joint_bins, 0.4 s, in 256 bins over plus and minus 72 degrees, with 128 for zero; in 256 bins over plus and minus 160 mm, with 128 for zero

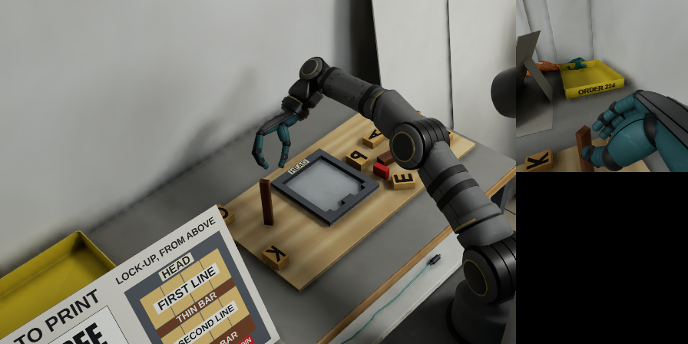R joints 20 61 21 38 39 93 -42, 567 58 164, -53 50 -69, 66 75 3, 20, tips 13 23 105, 18 55 105, 3 56 105. Torso joints 522. Base. Camera -239 719 1082, 59 -45 -67, -67 -74 -9

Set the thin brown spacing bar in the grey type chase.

124 116 126 138 116 123 104 64 128 128 128 128 128 128 128 128 128 128 128 128 128
